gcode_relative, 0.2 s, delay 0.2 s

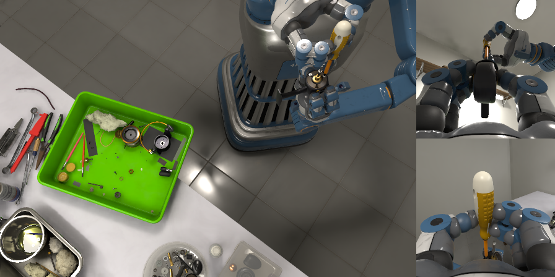R 424 -168 466, 90 43 -1, 41 -87 -25, 12, tips 0 -19 108, 15 15 107, -15 15 107. L 422 -151 321, 7 -20 98, -98 -17 4, 22, tips 0 23 115, 17 -21 116, -13 -23 117. Camera 687 -402 901, -31 4 -95, 14 99 0

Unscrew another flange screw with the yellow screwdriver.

T1 G91 G1 X0.5 Y-1.0 Z-0.1 A0.2 B-0.9 C4.7 S0.0
T1 M100 (index) 0.0 -0.6 -1.1
T2 G91 G1 X-4.2 Y2.0 Z0.5 A-1.6 B3.9 C-21.3 S7.3
